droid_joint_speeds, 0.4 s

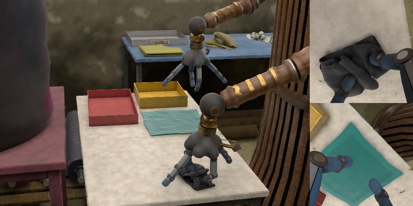R joints -38 -43 23 114 16 -74 -73, 246 -328 162, 0 0 -100, 2 100 0, 49, tips 0 -35 179, 146 0 157, 0 34 178, -146 0 157. L joints -48 -20 37 81 23 -60 -64, 397 261 31, 7 -17 -98, -38 91 -18, 47, tips 0 34 179, 145 0 158, 0 -32 178, -141 0 162. Torso joints 773. Base. Camera 815 1563 808, -18 -92 -35, -98 19 1

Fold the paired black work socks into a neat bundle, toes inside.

[0.00, 0.00, 0.00, 0.00, 0.00, 0.00, 0.00, 0.75, 0.000, 0.000, 0.000, 0.000, 0.000, 0.000, 0.000, 0.000, 0.000, 0.000, 0.000, 0.000, 0.01, -0.01, 0.02, -0.02, 0.14, 0.05, -0.10, 0.82, 0.000, -0.010, -0.001, 0.002, 0.000, 0.002, 0.000, 0.010, 0.000, -0.001, 0.000, -0.001, 0.000, 0.000, 0.000, 0.000]
